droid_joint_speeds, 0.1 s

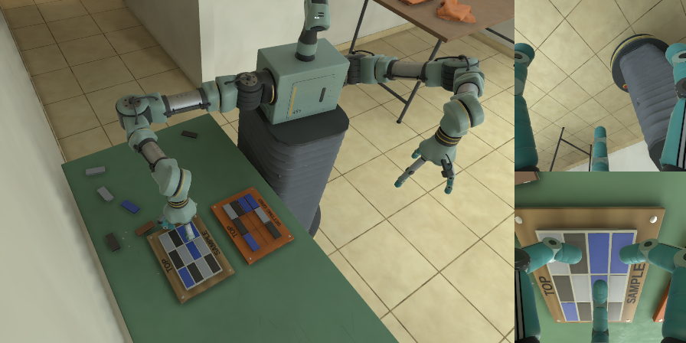R joints 83 96 -88 111 -123 102 95, 312 -538 845, 0 0 -100, 36 93 0, 45, tips 0 -30 133, 26 15 133, -26 15 133. L joints 117 24 -98 79 -108 121 -77, 533 129 1077, 0 0 -100, 0 -100 0, 142, tips 0 82 147, 71 -41 147, -71 -41 147. Torso joints 285. Base. Camera 910 -632 1830, -56 32 -76, 41 91 8

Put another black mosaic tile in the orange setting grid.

[-0.09, 0.16, 0.07, -0.61, 0.06, -0.07, -0.09, 0.68, 0.000, 0.000, 0.000, 0.000, 0.000, 0.000, 0.000, 0.000, 0.000, 0.00, 0.00, 0.00, 0.00, 0.00, 0.00, 0.00, 0.00, 0.000, 0.000, 0.000, 0.000, 0.000, 0.000, 0.000, 0.000, 0.000, 0.000, 0.000, 0.000, 0.00]
